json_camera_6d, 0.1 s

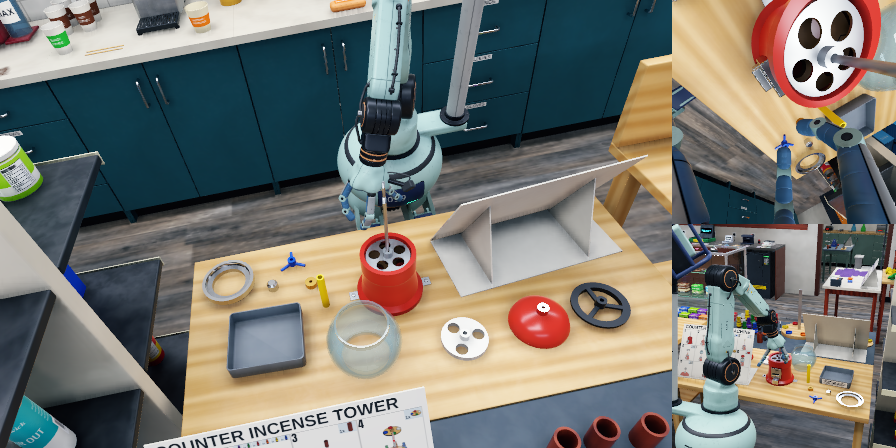R 61 -14 1100, -12 83 55, -77 27 -58, 96, tips 0 -119 120, 22 12 147, -21 12 147. Base. Camera 939, -12 -70 -70
{"arm": {"position": [0.061, -0.014, 1.100], "rotation": [0.624, 0.494, -0.605, -0.771, 0.270, -0.576], "gripper": 0.096, "thumb": [0.000, -0.119, 0.120], "index": [0.022, 0.012, 0.147], "middle": [-0.021, 0.012, 0.147]}, "base": [0.000, 0.000, 0.000]}

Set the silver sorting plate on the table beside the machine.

{"arm": {"position": [0.109, -0.021, 1.076], "rotation": [0.625, 0.498, -0.601, -0.764, 0.234, -0.601], "gripper": 0.096, "thumb": [0.000, -0.119, 0.122], "index": [0.022, 0.013, 0.147], "middle": [-0.021, 0.013, 0.146]}, "base": [0.000, 0.000, 0.000]}
